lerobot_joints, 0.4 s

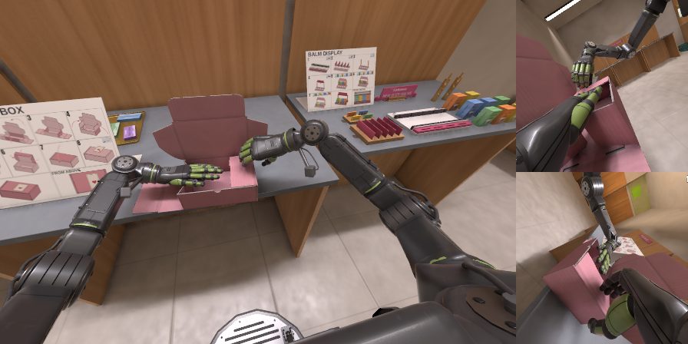R joints 47 38 -37 96 85 -62 -63, 544 -115 935, 47 23 -86, -2 97 25, 53, tips 15 13 124, 19 82 125, 5 80 125, -13 81 122, -27 83 109. L joints 51 21 -35 54 107 -87 -73, 524 85 860, -18 -49 -85, -4 87 -49, 28, tips 55 -104 75, 26 -141 100, 4 -154 102, -17 -145 98, -40 -122 86. Torso joints 385. Base. Camera 96 -20 1356, 69 -16 -71, -23 -97 0
{"right_j1.pos": 46.8, "right_j2.pos": 38.2, "right_j3.pos": -36.7, "right_j4.pos": 96.3, "right_j5.pos": 85.2, "right_j6.pos": -62.0, "right_j7.pos": -63.3, "right_grip.pos": 56, "right_thumb_x.pos": 15.1, "right_thumb_y.pos": 13.0, "right_thumb_z.pos": 124.5, "right_index_x.pos": 19.0, "right_index_y.pos": 82.1, "right_index_z.pos": 125.3, "right_middle_x.pos": 4.5, "right_middle_y.pos": 80.4, "right_middle_z.pos": 125.1, "right_ring_x.pos": -12.5, "right_ring_y.pos": 81.1, "right_ring_z.pos": 121.9, "right_little_x.pos": -27.5, "right_little_y.pos": 83.0, "right_little_z.pos": 109.0, "left_j1.pos": 51.1, "left_j2.pos": 21.3, "left_j3.pos": -35.2, "left_j4.pos": 54.0, "left_j5.pos": 106.8, "left_j6.pos": -86.7, "left_j7.pos": -73.4, "left_grip.pos": 30, "left_thumb_x.pos": 55.0, "left_thumb_y.pos": -104.0, "left_thumb_z.pos": 74.8, "left_index_x.pos": 26.1, "left_index_y.pos": -141.2, "left_index_z.pos": 100.0, "left_middle_x.pos": 3.9, "left_middle_y.pos": -153.6, "left_middle_z.pos": 101.7, "left_ring_x.pos": -17.3, "left_ring_y.pos": -144.6, "left_ring_z.pos": 98.0, "left_little_x.pos": -39.7, "left_little_y.pos": -122.1, "left_little_z.pos": 86.3, "t1.pos": 384.6, "forward.pos": 0.0, "left.pos": 0.0, "turn_left.pos": 0.0}

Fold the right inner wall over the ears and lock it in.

{"right_j1.pos": 47.8, "right_j2.pos": 37.5, "right_j3.pos": -37.3, "right_j4.pos": 96.4, "right_j5.pos": 84.3, "right_j6.pos": -62.8, "right_j7.pos": -62.1, "right_grip.pos": 53, "right_thumb_x.pos": 15.5, "right_thumb_y.pos": 12.5, "right_thumb_z.pos": 124.5, "right_index_x.pos": 21.9, "right_index_y.pos": 78.1, "right_index_z.pos": 126.0, "right_middle_x.pos": 4.6, "right_middle_y.pos": 80.9, "right_middle_z.pos": 125.5, "right_ring_x.pos": -12.6, "right_ring_y.pos": 80.9, "right_ring_z.pos": 121.9, "right_little_x.pos": -27.3, "right_little_y.pos": 83.0, "right_little_z.pos": 108.7, "left_j1.pos": 51.0, "left_j2.pos": 21.3, "left_j3.pos": -34.8, "left_j4.pos": 54.4, "left_j5.pos": 107.2, "left_j6.pos": -87.2, "left_j7.pos": -72.4, "left_grip.pos": 30, "left_thumb_x.pos": 54.5, "left_thumb_y.pos": -104.3, "left_thumb_z.pos": 75.6, "left_index_x.pos": 26.3, "left_index_y.pos": -143.8, "left_index_z.pos": 96.0, "left_middle_x.pos": 3.9, "left_middle_y.pos": -153.7, "left_middle_z.pos": 101.6, "left_ring_x.pos": -17.2, "left_ring_y.pos": -144.7, "left_ring_z.pos": 97.8, "left_little_x.pos": -39.8, "left_little_y.pos": -122.4, "left_little_z.pos": 85.7, "t1.pos": 384.5, "forward.pos": 0.0, "left.pos": 0.2, "turn_left.pos": 0.0}
